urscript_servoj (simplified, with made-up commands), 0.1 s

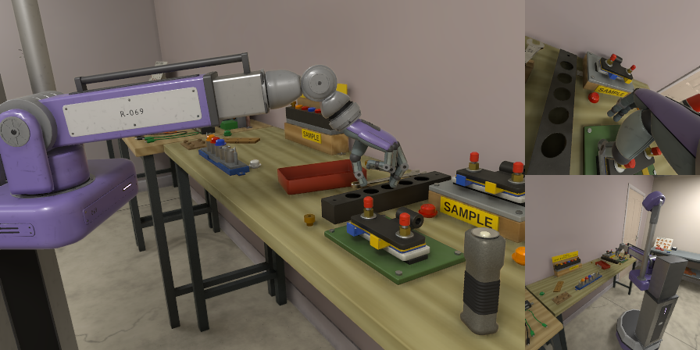R joints -7 93 72 -7 -57 12, 709 83 98, 0 0 -100, 100 -5 0, 43, tips 15 19 122, 24 76 123, 7 76 123, -8 31 78, -18 32 70. Torso joints 668. Base. Camera 631 -792 387, -17 94 -29, 98 15 -8
servoj([-0.1294, 1.6306, 0.072, -0.1216, -0.9939, 0.2088])
rq_move(138)
set_thumb([0.015, 0.019, 0.122])
set_index([0.024, 0.076, 0.123])
set_middle([0.007, 0.076, 0.123])
set_ring([-0.008, 0.031, 0.078])
set_little([-0.018, 0.032, 0.070])
set_torso([0.668])
set_base([0.000, 0.000, 0.0000])

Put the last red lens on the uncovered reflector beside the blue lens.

servoj([-0.1710, 1.6195, 0.094, -0.2620, -1.0241, 0.4506])
set_little([-0.018, 0.032, 0.071])
